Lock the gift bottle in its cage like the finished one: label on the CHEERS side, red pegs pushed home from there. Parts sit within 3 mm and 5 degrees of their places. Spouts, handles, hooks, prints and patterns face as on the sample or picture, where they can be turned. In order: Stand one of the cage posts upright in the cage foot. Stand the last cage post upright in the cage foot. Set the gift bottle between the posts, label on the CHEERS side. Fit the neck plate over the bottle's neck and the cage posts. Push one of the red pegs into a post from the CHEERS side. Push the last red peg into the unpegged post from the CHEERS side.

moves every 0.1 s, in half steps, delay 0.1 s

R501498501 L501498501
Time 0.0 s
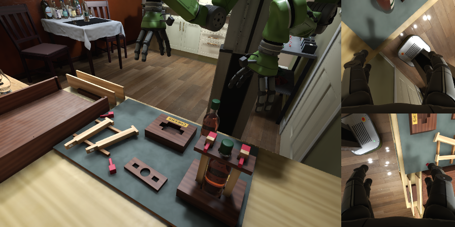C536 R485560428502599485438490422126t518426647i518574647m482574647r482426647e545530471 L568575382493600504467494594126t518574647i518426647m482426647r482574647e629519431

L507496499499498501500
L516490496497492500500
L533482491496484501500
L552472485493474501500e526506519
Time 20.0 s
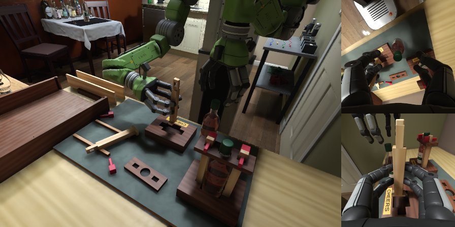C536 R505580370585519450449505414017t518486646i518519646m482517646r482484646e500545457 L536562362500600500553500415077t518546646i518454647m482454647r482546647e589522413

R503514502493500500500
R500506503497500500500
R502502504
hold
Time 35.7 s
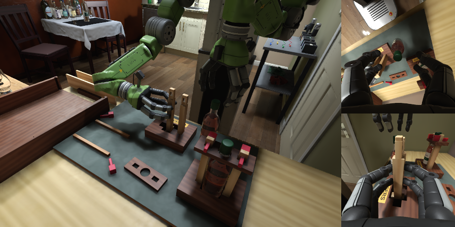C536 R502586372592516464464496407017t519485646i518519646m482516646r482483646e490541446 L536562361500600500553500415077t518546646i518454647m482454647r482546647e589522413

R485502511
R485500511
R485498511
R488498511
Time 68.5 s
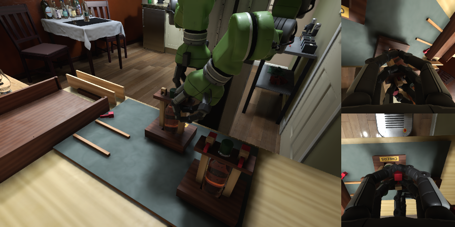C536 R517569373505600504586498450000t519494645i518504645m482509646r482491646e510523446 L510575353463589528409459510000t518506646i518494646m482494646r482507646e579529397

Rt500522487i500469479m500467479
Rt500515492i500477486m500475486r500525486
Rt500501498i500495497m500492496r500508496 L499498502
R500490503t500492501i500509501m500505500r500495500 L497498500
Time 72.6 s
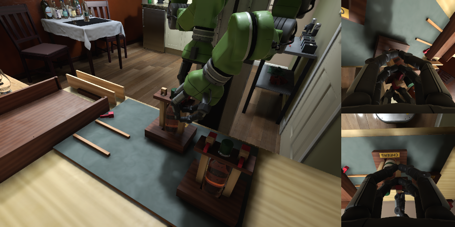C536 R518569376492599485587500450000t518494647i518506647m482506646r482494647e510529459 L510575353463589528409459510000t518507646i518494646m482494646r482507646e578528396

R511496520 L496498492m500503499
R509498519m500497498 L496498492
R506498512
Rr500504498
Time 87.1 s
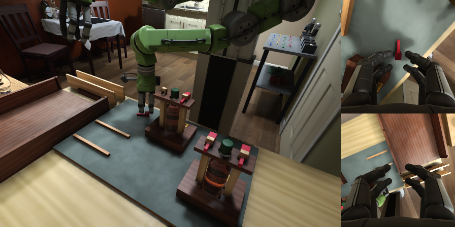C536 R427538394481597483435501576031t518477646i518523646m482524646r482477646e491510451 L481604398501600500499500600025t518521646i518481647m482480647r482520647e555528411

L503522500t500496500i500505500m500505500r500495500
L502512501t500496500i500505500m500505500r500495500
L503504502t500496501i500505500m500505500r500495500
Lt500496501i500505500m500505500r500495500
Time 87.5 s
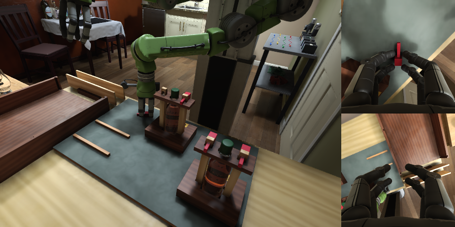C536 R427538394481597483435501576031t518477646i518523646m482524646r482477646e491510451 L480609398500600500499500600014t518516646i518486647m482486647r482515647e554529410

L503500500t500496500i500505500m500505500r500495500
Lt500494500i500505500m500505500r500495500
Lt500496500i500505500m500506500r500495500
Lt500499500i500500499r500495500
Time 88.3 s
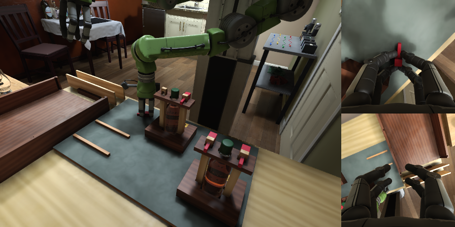C536 R427538394481597483435501576031t518477646i518523646m482524646r482477646e491510451 L480609398500600500499500600003t518511647i518492647m482495646r482507646e555530410

Rt500504500i500496500r500504500 L503484502500498500500t500475486i500535477m500532478r500468478
Rt500504500i500496500m500496500r500504500 L504470501500492500500m500532478r500468478
Rt500504500i500496500m500496500r500504500 L505458503500484500500t500475485
Rt500504500i500496500m500496500r500504500 L508442503500474497500
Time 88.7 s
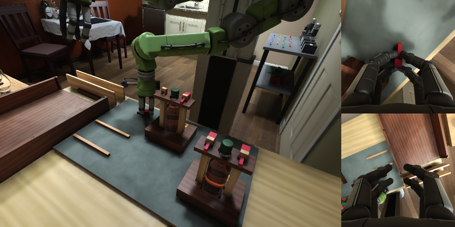C536 R427538394481597483435501576023t518481646i518519646m482520646r482481646e491510451 L481606398500600500497500600001t518510646i518493646m482496645r482505645e555529411

Rt500504500i500496500m500496500r500504500 L514432505501466496500t500475486
Rt500504500i500496500m500496500r500504500 L520422507501460496500
R506500499t500504500i500496500m500496500r500504500 L528416505500460497500
R515504493499500494500t500504500i500496500m500496500r500504500e495512494 L538412502500460497500
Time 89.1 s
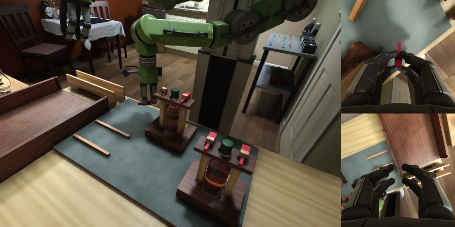C536 R427538394481597483435501576013t518486646i518515646m482516646r482485646e491510451 L483593399502600500475500597001t518510646i518493646m482496645r482505645e558526411

R528512485498500489500t500504500i500496500m500496500r500504500e494516491 L547414499501458496500e514484500
R545524471497498483500t500504500i500496500m500496500r500504500e497512490 L552422495501458496500
R562538458496498478500t500504500i500495500m500496500r500505500e503506492 L554430489502460497500e519490501
R574544447496496475500t500504500i500495500m500496500r500505500 L557442481502460497500
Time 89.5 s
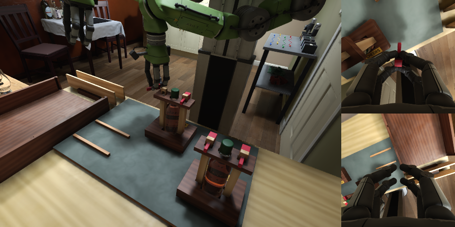C536 R432541390488598482435506576004t518491646i518511646m482511646r482489646e491512450 L491576398503600501448501585001t518510646i518493646m482496645r482505645e565523412

R579548440494496474500t500504500i500495500m500496500r500505500 L556456476501458498500
R580544439496498475500i500496500m500496500r500504500 L548470473501458498500
R580546442496498475500t500501499i500498499m500499499r500502499 L538484470502460497500
R579548443496498475500t500504498i500493497m500494498r500506497e503518482 L522498469502466497500
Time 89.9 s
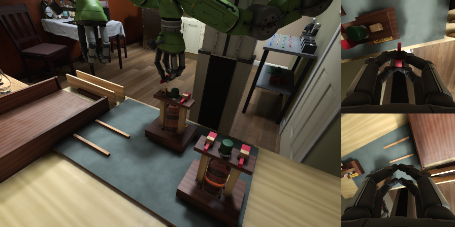C536 R448550378506598479436520574000t518494647i518507647m482508647r482494647e492513447 L502566394502600503425500567001t518510646i518493646m482496645r482505645e572522411

R579550443494498474500 L509508470501474498500
R581552447494498474500 L501510478501484498500
R582550453492498473500 L498508486
R582550467492496473500 L501506496498498499500
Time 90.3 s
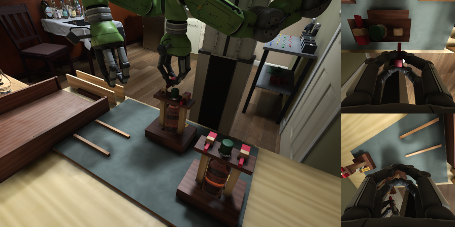C536 R465561366524594477440533573000t518494646i518506647m482507646r482495646e493516444 L504567388503600506414500551001t518510646i518493646m482496645r482505645e573524410

R574548481492496473500
R563540498494498474500
R549532510494498477500
R532522517495498482500m500496498r500505498
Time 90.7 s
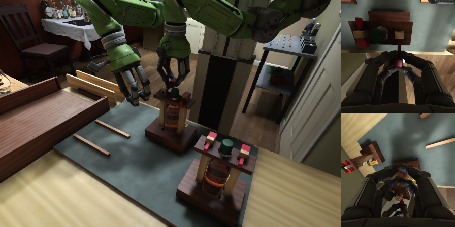C536 R481571361542587474446547570000t518494646i518506647m482507647r482494646e494520444 L504568387503600505413500550001t518510646i518493646m482496645r482505645e572524409

R521516519498500489500
R513508516499500494500i500495498
R509504511
R505500506
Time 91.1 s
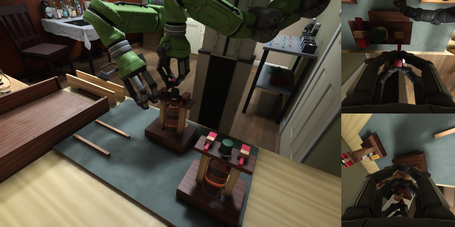C536 R486574365550582473450553569000t518494646i518506647m482507646r482495646e496521447 L504568387503600505414501550001t518510646i518493646m482496645r482505645e572524409

Rt500503499
hold
Rr500504498
Rt500503498
Rm500496498
hold
R500500503
Ri500496498
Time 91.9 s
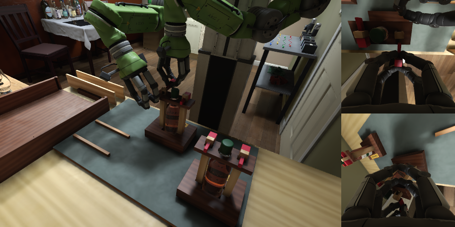C536 R486575365550582473450553568000t518494646i518506647m482507646r482494646e496522448 L504568387503600505414500550001t518510646i518493646m482496645r482505645e572524409

hold
hold
L500500500500498500500
R503498500t500502499m500497498 L500502497501498498500
L499504494500498497500
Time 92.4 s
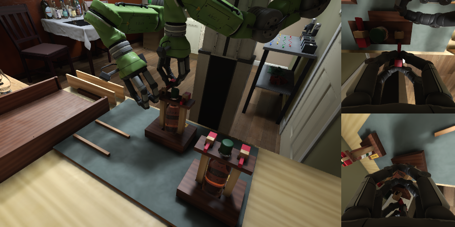C536 R486575365550582473450553569000t518494646i518506647m482507646r482494646e496522448 L504568387503600505413501550001t518510646i518493646m482496645r482505645e572524409

L499504492500496497500
R503500502 L495502489500496497500
R505498503 L495502489
R505498503 L495502489
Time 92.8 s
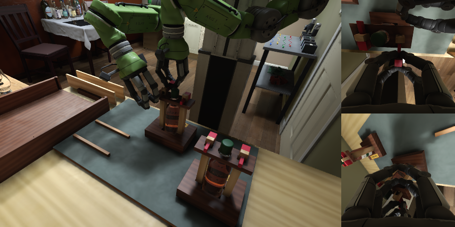C536 R486575365550582473450553569000t518493646i518506646m482508646r482495646e496522448 L503569385506600505412502548001t518510646i518493646m482496645r482505645e570524408

L497500490
L497498493
L499498494
R502500504 Le498474499
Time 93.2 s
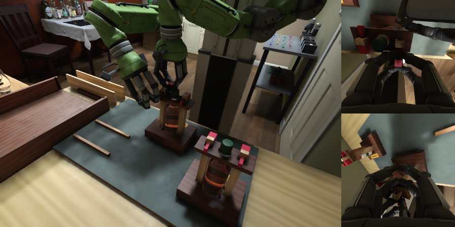C536 R486575365550582473450553568000t518493646i518506646m482508646r482495646e496522448 L502569383506600505412503548001t518510646i518493646m482496645r482505645e568523407

Re500502500 L500500497e503476500
hold
Rm500497499r500503498
R503500502
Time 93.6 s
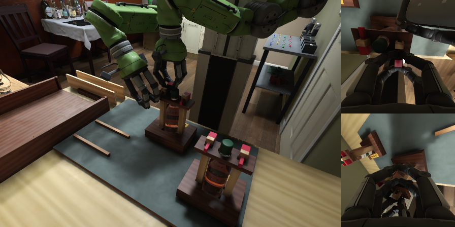C536 R486575366550582473450553568000t518493646i518506646m482508645r482495646e496522448 L501569383506600505412503548001t518510646i518493646m482496645r482505645e568520407

Lt501481490i500527484m500525485r500475485
R502498501 Lt500493497i500510496m500509496r500491496
R502498501498502499500 L502498501t500501500i500499500m500499500r500501500
R501500498 L503490502t500501500i500499500m500499500r500501500
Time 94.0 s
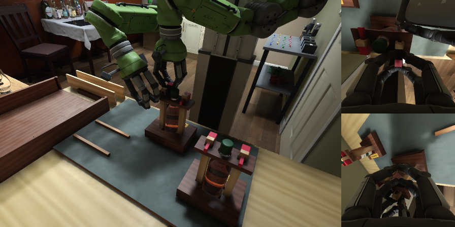C536 R486575366550582473450553568000t518493646i518506646m482507645r482494646e496522448 L501569383506600505412503548001t518510646i518493646m482495645r482505645e568520407

L503480502t500502500i500499500m500499500r500501500
L506474509495500504500t500502499i500499499m500498499r500502499
L512476518490502508500t500504500i500495500m500494500r500505500
L520486534482502512500t500502500m500493500r500506500
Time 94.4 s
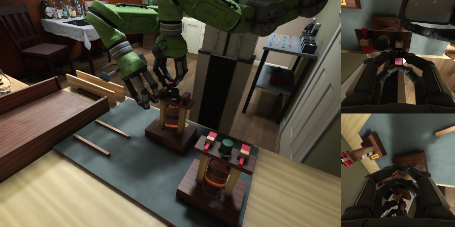C536 R486575365550582472451554569000t518493646i518506646m482507646r482494645e496522448 L502566383505600504412502548006t518512646i518491646m482493646r482508646e569519408

L528498544477504515500m500494501
L526502543477504515500i500498500r500504501
L521502532481502513500
L512502518
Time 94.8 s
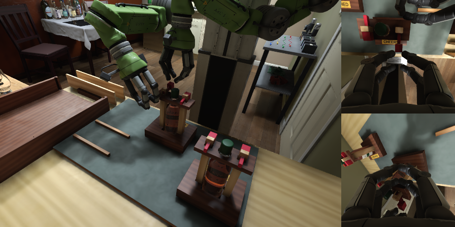C536 R486575365550582472451554568000t518493646i518506646m482507646r482494645e496522448 L506564390495599489413501549013t518514646i518486647m482486646r482513646e581524414

Lt500501500m500499500
Ri500497498 L500500500
hold
hold
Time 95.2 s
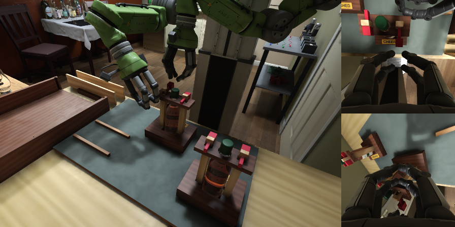C536 R486575365550582472451554569000t518493646i518506646m482507646r482494645e496522448 L507564392492599485413500549014t518515646i518485647m482486646r482515647e585525415

hold
R503496502
R503496502 L502500504
hold
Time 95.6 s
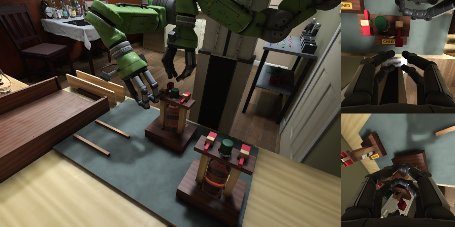C536 R486575365550582472451554568000t518494646i518507646m482507646r482494645e496522448 L507564392492599485413500549014t518515646i518485647m482485646r482515647e584525415

hold
hold
L502500501t500496500i500505500m500504500r500495500
R500500503 L502502501
R500500503502500501500 L502508501i500505500m500504500r500495500
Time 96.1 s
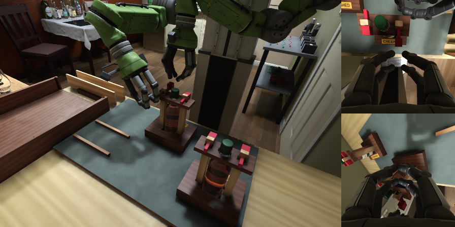C536 R486575365550582472451554569000t518494646i518507646m482507646r482494645e497522448 L507565393492599485413500549013t518515646i518486647m482486646r482514647e584525415

L501514498t500496500i500505500m500505500r500495500
L498516496499502502500t500496500i500505500m500505500r500495500
Rr500504499 L496514492t500496500i500505500m500505500r500495500
R504498505 L495510489t500496500i500504500m500505500r500496500
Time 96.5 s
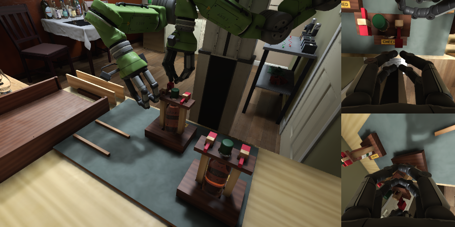C536 R486575365550582472451553569000t518494646i518507646m482507646r482494645e496522448 L507567392492599485413500550001t518509646i518492647m482491647r482508647e585526415

R505498506 L493506485t500496501
L493502483t500494497i500510495m500510495r500490495
Ri500496499 L489500480500500500500t500485492i500524487m500523487r500476487
L489502478t501476485i500535476m500534477r500465476
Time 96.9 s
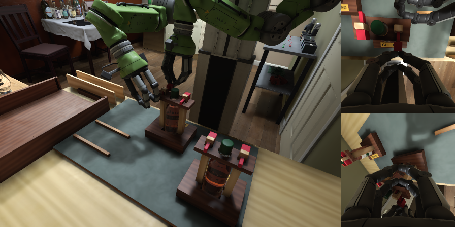C536 R486575366550582472451553569000t518494646i518507646m482507646r482495646e497522448 L505569389491599485414500550000t518507647i518494647m482494647r482506647e583527415

L489502478t501475485i500536475m500536476r500464475
L492500484
L495500489m500535476
hold
